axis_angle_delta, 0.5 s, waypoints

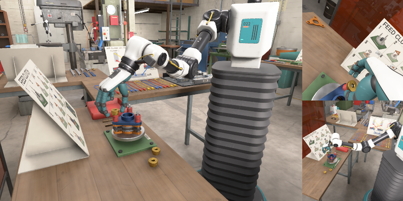R 644 -393 127, 0 0 -100, 82 -57 0, 40, tips 15 19 124, 24 74 125, 7 74 125, -10 40 66, -21 39 60. Base. Camera 1155 -40 373, -87 -37 -33, -40 92 1

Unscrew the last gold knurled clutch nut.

position: -1.0 -2.8 0.1; rotation: -0.87 -0.09 0.48 0.1; gripper: 4.0; thumb: -0.1 0.0 0.0; index: 0.0 0.0 0.0; middle: 0.0 0.0 0.0; ring: 0.0 0.0 0.0; little: -0.1 0.0 -0.1
base: 0.0 0.0 0.1
